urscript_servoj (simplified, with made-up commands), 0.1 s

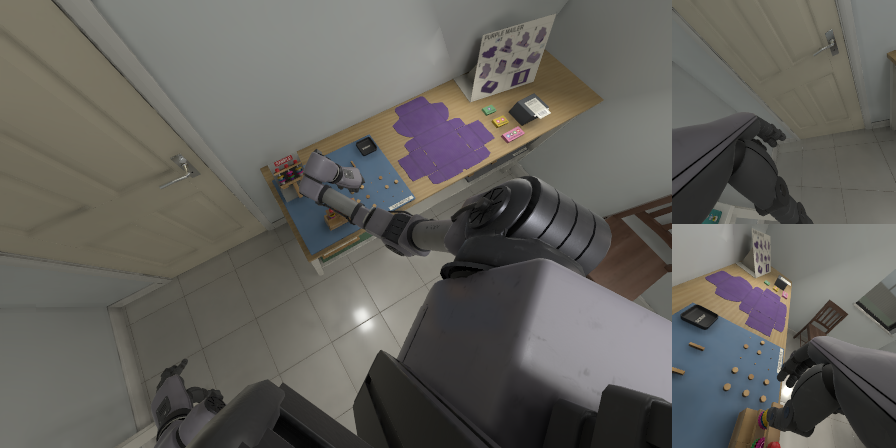R joints 9 9 75 -19 -109 129, 366 -434 1042, 0 1 -100, -70 -71 -1, 36, tips 15 21 124, 23 72 125, 5 73 125, -11 40 66, -27 38 59. L joints -14 6 128 4 -77 4, 390 290 1165, 0 0 -100, -100 0 0, 96, tips 15 12 123, 26 -105 124, 5 -106 125, -16 -106 122, -40 -102 103. Torso joints 776. Base. Camera 187 -45 1861, 16 -27 -95, -86 -51 0
right: servoj([0.1597, 0.1594, 1.3110, -0.3265, -1.9008, 2.2456])
right: rq_move(159)
right: set_thumb([0.015, 0.021, 0.124])
right: set_index([0.023, 0.072, 0.125])
right: set_middle([0.005, 0.073, 0.125])
right: set_ring([-0.011, 0.040, 0.066])
right: set_little([-0.027, 0.038, 0.059])
left: servoj([-0.2387, 0.1105, 2.2336, 0.0725, -1.3472, 0.0699])
left: rq_move(0)
left: set_thumb([0.015, 0.012, 0.123])
left: set_index([0.026, -0.105, 0.124])
left: set_middle([0.005, -0.106, 0.125])
left: set_ring([-0.016, -0.106, 0.122])
left: set_little([-0.040, -0.102, 0.103])
set_torso([0.776])
set_base([0.000, 0.000, 0.0000])

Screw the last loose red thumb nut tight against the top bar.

right: servoj([-0.0435, 0.2172, 1.5778, -0.3972, -1.7363, 1.8633])
right: rq_move(158)
left: servoj([-0.2402, 0.1097, 2.2343, 0.0710, -1.3463, 0.0693])
